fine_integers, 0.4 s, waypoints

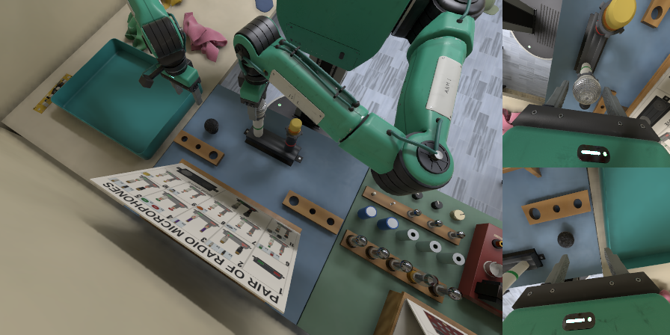R 469 -284 151, 1 0 -100, 0 -100 0, 70. L 418 -56 200, 1 0 -100, 98 19 1, 67. Base. Camera 735 149 745, -26 -21 -94, -54 84 -4
46937,-28448,15059,31378,-1,216,6996,41797,-5589,20050,19978,24175,128,6690,0,0,0

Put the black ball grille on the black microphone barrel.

47198,-25748,12593,31316,0,122,6996,41843,-5618,20865,19991,24170,122,6690,26,-8,2
